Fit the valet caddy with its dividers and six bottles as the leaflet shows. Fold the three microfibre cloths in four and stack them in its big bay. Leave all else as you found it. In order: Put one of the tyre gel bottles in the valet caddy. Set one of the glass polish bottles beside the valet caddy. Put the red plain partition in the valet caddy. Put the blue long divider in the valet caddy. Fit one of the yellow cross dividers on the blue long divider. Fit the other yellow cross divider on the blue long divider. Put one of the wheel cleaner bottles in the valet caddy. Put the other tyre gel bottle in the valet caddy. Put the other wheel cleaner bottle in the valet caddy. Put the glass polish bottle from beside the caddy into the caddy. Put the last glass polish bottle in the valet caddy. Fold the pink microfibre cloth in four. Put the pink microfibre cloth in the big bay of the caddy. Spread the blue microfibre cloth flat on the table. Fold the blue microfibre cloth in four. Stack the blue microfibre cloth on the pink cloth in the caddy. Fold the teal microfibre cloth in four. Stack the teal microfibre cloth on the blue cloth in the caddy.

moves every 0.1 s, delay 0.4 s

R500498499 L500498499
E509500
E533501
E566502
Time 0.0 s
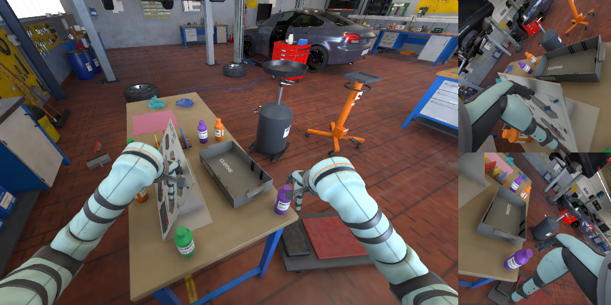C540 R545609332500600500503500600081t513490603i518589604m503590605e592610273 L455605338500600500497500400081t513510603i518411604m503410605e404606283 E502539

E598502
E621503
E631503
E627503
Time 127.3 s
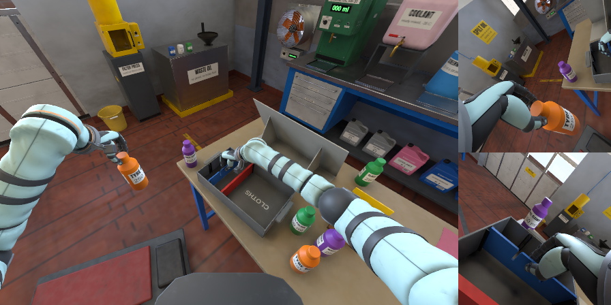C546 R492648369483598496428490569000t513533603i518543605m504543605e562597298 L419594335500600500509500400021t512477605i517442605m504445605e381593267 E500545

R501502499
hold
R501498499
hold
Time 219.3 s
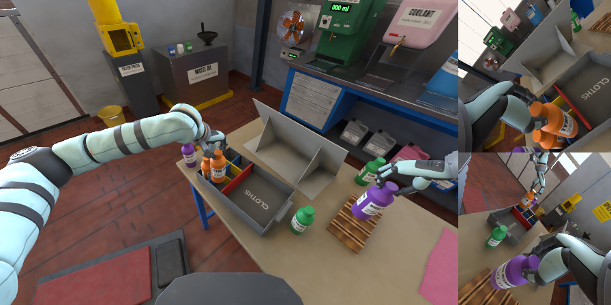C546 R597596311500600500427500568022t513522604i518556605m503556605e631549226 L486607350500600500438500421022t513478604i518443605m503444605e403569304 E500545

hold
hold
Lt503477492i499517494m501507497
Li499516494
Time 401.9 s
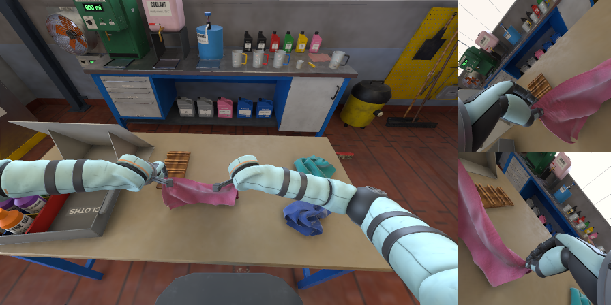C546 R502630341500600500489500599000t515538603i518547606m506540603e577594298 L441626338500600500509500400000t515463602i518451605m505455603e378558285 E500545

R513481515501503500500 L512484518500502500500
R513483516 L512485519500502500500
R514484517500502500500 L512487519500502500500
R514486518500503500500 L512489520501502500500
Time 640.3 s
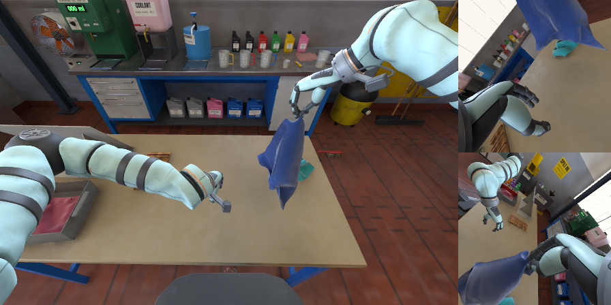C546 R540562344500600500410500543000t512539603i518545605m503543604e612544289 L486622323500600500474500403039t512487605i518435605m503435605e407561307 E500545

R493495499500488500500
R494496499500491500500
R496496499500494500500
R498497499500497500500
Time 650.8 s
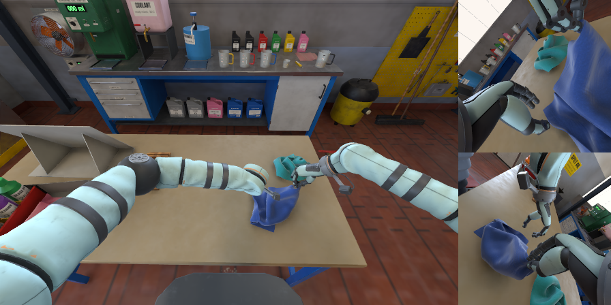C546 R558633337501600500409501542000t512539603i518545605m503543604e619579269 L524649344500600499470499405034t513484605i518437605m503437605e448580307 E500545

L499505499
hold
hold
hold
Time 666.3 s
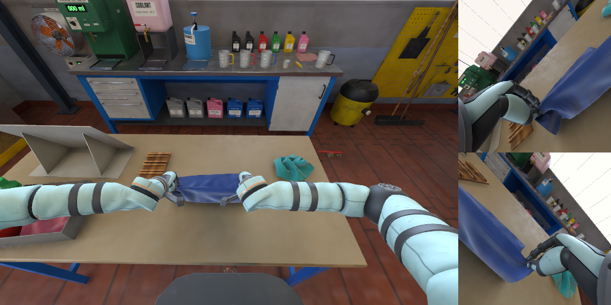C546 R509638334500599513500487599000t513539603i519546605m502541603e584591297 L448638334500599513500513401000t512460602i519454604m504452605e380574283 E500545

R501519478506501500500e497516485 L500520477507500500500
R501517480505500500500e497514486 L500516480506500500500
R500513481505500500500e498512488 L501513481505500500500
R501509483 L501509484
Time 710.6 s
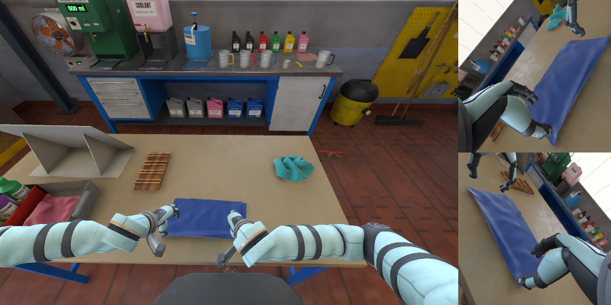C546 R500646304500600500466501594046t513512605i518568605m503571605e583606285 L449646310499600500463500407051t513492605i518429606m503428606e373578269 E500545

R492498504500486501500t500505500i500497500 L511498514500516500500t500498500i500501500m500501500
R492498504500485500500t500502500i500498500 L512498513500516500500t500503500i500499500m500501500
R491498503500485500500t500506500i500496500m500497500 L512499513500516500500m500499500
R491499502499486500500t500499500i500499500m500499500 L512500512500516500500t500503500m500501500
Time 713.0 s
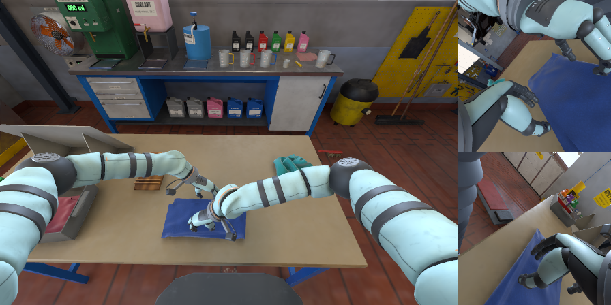C546 R474654307501600500400501503041t513512605i518566605m504566605e565581307 L475654337500600499400500509041t513487605i518434605m504434605e404573303 E500545

hold
R500500498 L501500499
R500502498 L501502499
R501504499 L501504499
R501505499500500501500 L501505498501500501500
R501506498 L501505498
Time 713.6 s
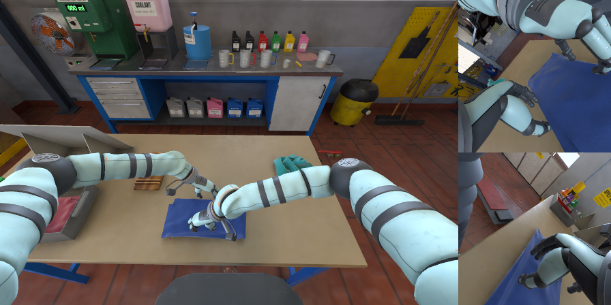C546 R474654307501600500400501504041t513512605i518566605m504566605e565582307 L475654337500600499400500508041t513487605i518434605m504434605e404573303 E500545

R501506498 L501504499
R501505498 L501505499
R500505498 L501505499
R500504499 L501503499
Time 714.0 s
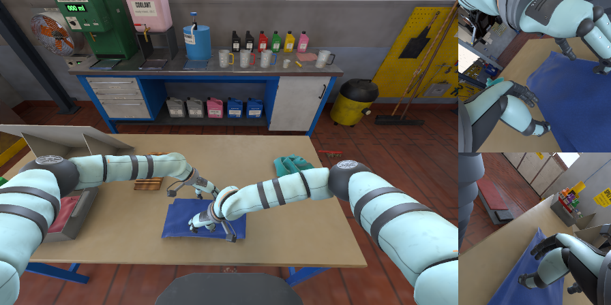C546 R474657307500600500400500504041t513512605i518566605m504566605e565584306 L475657337499600500400499508041t513487605i518434605m504434605e405575302 E500545

R501502499 L500502498
hold
hold
hold
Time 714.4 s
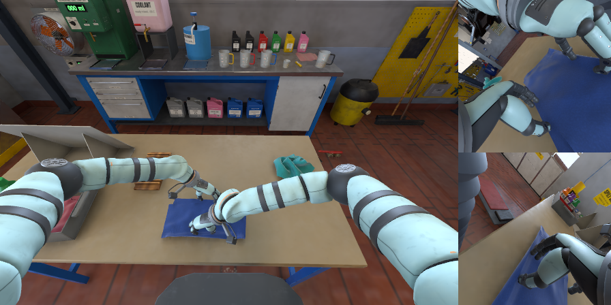C546 R474659306500600500400500504041t513512605i518566605m504566605e564585306 L475659337499600500400499508041t513487605i518434605m504434605e406577302 E500545

hold
R500499499
R500500499i500499500 L501500499
L501501499
R501500499 L501501499
R501500499 L500501499
hold
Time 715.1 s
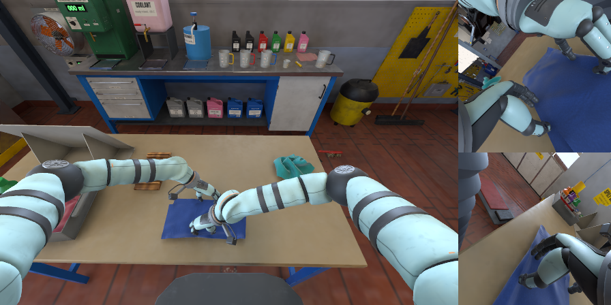C546 R474660306500600500400500504041t513513605i518566605m504566605e564586305 L475660337499600500400499508041t513487605i518434605m504434605e406578302 E500545

R501500499
R500501499i500501500 L501501499
hold
L500501499
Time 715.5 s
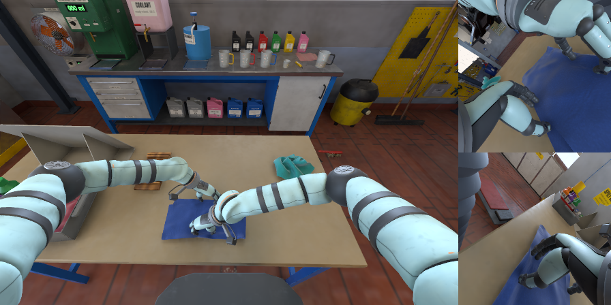C546 R475661306500600500400500504041t513513605i518565605m504566605e564586306 L475661337500600500400500508041t513487605i518434605m504434605e406578302 E500545

Rt501505499i500497500m500498500 Lt500499500i500501500
R501501499t501518496i500488498m500494498 Lt501486498i500509499m500505499
Rt503530491i500480495m500490497 Lt502473493i499517497m500509498
Rt502527491i500482495m500490497 Lt503467489i499522494m500512497
Rt502517494i500488497m500491499 Lt502474489i499519494m500512497
R501500499t500501501i500497500m500495500 Lt501491497i500509498m500508499
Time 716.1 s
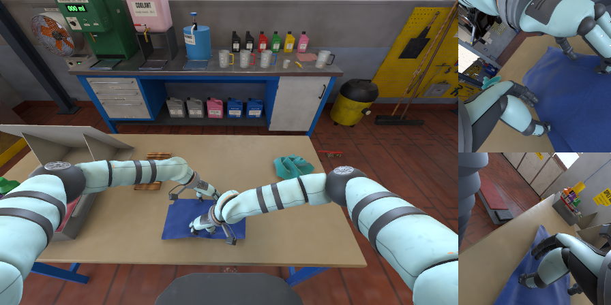C546 R474661307499600500400499504037t513515604i517565605m504565605e564586306 L476661338500600500400500508040t513487605i518435605m504434605e406579302 E500545

Rt498478507i500512504m500506503 Lt500500501i500504500m500503501
Ri500513503 L501500499t499503502i500502500m500500501
Ri500514503m500509502 L501499499t499503502i500503500m500501501
Rt499490502i500511502
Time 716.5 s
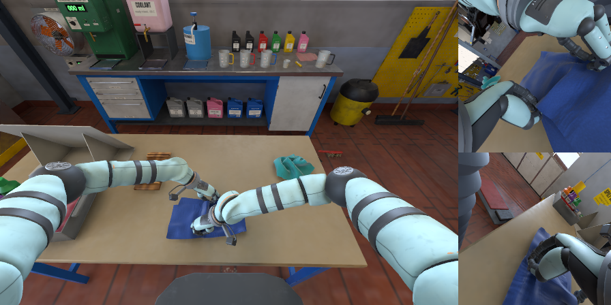C546 R474661306500600500400500504000t515540597i518548601m504554602e564586305 L475662337500600500400500508001t514462599i517450602m504446603e406579302 E500545

Rt500492501i500509501m500505501 Lt500500501
Rt500493501i500508501 Lt500498500i500503499m500502500
Rt500493501i500507501m500502501
Lt500500501i500502500
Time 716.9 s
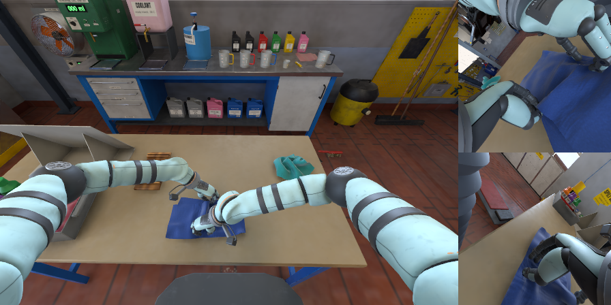C546 R474661307500600500400500504024t513523604i518557605m504560605e564586306 L475661338499600500400499508002t514465601i517451604m504449604e406579302 E500545

Rm500501501 Lt500502501i500500501m500500501
Rt499498500i501500500m500499500 Lt501494498i500506498m500503499
Lt502481491i499514494m500508497
Ri500499500m500499500 L500501499t504472484i499520490m500511495
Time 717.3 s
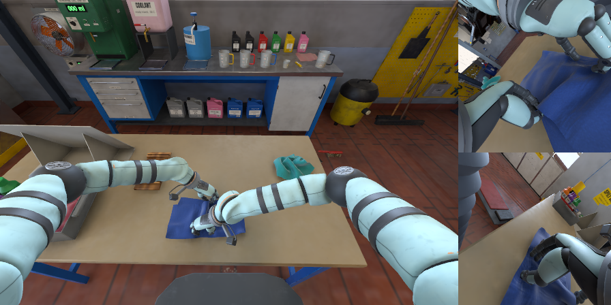C546 R474661307500600500400500504032t513518605i517563605m504562605e564586306 L476661338499600500400499508002t513466602i517452604m504450604e406579302 E500545

Rt499500500 Li499520490
Rt500507499i500496500m500498500 Lt504472483m501509495
Rt501513498i500492499m500496499 Lt504472483i499521489m502509495
Rt501514497i500491498m500495499 L500501499t504472483i499522489
Rt501508498i500494498 Lm501510496
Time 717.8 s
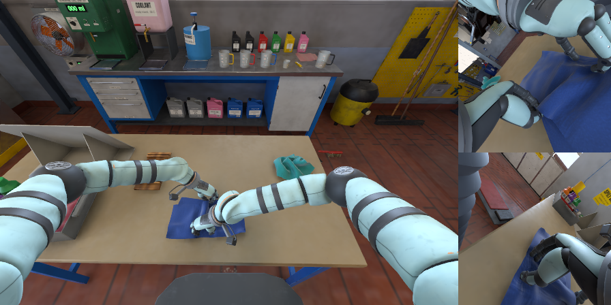C546 R474661307500600500400500504031t513518604i518562605m504561605e564586306 L476661338499600500400499508000t513465602i517453604m503453604e406579302 E500545

Ri500497500
R501501499t499490502i500505501m500503501 Lt504471482i499523488m499510495
Rt499492502i500504501m500502501
Rt500502500i500499500m500499500 L501501499t504470482i499523488
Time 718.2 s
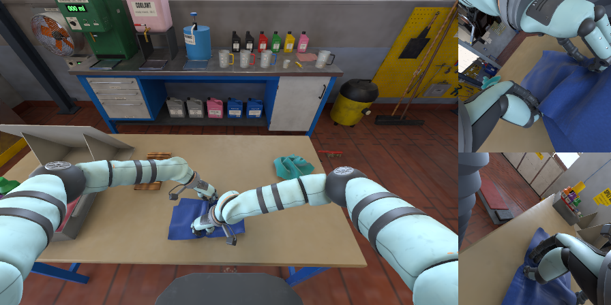C546 R475661307500600500400500504014t513529602i518555604m504556604e564586305 L475661338499600500400499508000t514464602i518453604m505454604e406578302 E500545

Rt501513496i500492498m500495499
Rt502518494i500489497m500493498 Li499524487m501504498
Rt503524488i499484494m500491497 Li499525487m501502500
Rt502519490i499486495m500492498 L500500499
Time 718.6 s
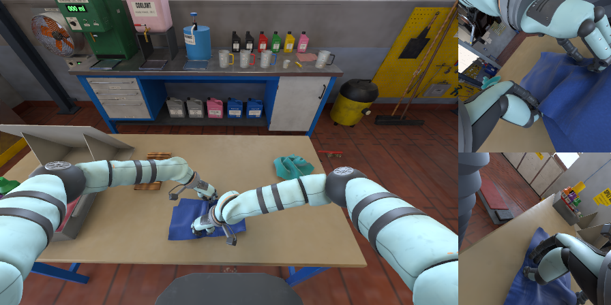C546 R475661307499600500400499504017t513526603i517555604m504556604e564586306 L475661338499600500400499508000t514464602i517453605m502458602e406579302 E500545

R501500499t499485506i500506503m500504503 Lt505471482
R501499499 L501499499i498526487m500503499
Ri501508503
Rt500491502i501508502 L500499499m500503498
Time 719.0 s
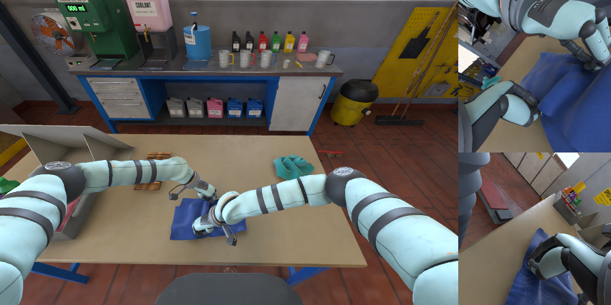C546 R475662306500600500400500504000t514542598i517547602m503548602e564587305 L476661338500600500400500508000t513462602i518452605m504462600e406578302 E500545

Rt499491502i501507502m500503501 Lt505470481i497527486m500503498
Rt499490502i501508502m500503501
Rt499490502i501507502m500503501
Rt499490502i501507502m500503501
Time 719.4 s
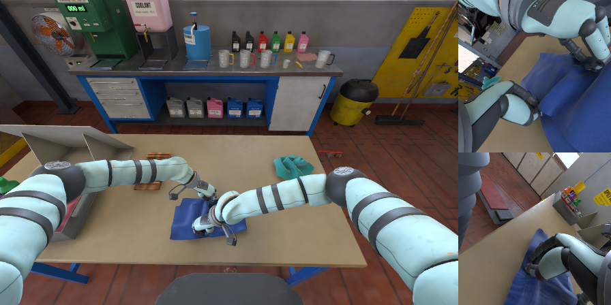C546 R475661306500600500400500504006t513532603i517550604m504551604e564586305 L476661338499600500400499508000t513461602i518453606m504463601e406578302 E500545

Rt499491502i501507502 Li497527485m501504498
Rt499491502
hold
Rm500501501 Lt505470481m501503499
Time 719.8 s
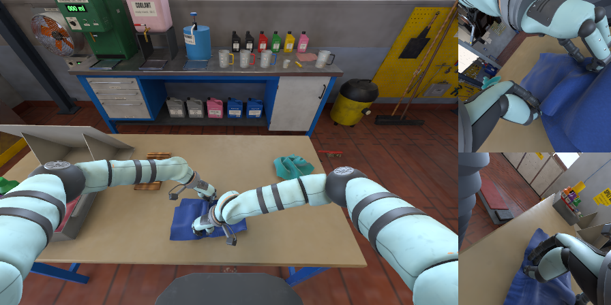C546 R474661306500600500400500504012t513528604i518552605m504553605e564586305 L475661338499600500400499508000t513461602i519453606m504463601e406578302 E500545

Rt499492501
Rt500499500i500501500m500498500
Rt500506499i499496499m500498499 Li497528485
R501501499t501516496i499489497m500495498 Lm501504498
Rt503524491i499484494m500493497
R500501499t504527487i499482492m500491496 Lt505470480
R500500499t504523486i499484491m500491496 Li497529484
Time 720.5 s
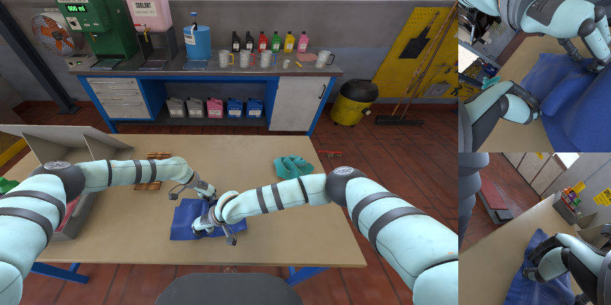C546 R474661306500600500400500504016t513525605i518553606m504554606e564586306 L475661338499600500400499508000t513461602i518452606m503464601e406578302 E500545

R501500499t504519489i499485492m500494498 Lt505469480
R501501499t504515492i498486494
Rt502489505i500505503m500503503
Rt502494505i500502503m500500503
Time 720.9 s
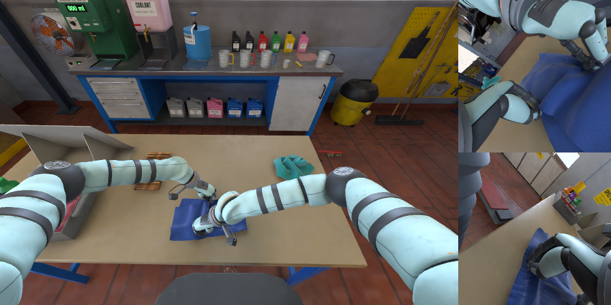C546 R475662306500600500400500504000t512540601i518544603m504547603e564586305 L475661337499600500400499508000t513461602i519453606m504465601e406578302 E500545

Ri500501502m500499502
Rt502501502i500499501m500497501
Rt502503501i500497500m500496501
Rt502504500i500497499m500495500
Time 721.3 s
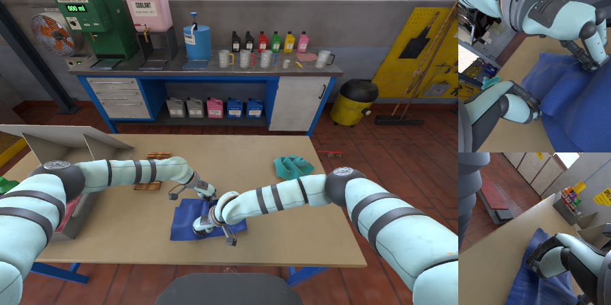C546 R475662306500600500400500504000t511541600i518542603m503545603e564587305 L475661338499600500400499508000t512461603i518452606m503465601e406578302 E500545

Ri500496499m500495500
R501502499t503509497i499495498m501497498
Rt505524489i498485493m501493495
Rt507536479i497477487m502488493
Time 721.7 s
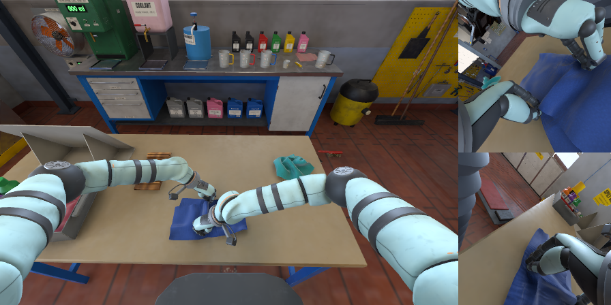C546 R474661306499600500400499504000t510537605i518542605m503543605e564586306 L475661338499600500400499508000t512460603i518453606m503465601e406578302 E500545

R501501499t507536477i497476486m501488493
hold
R501501500
hold
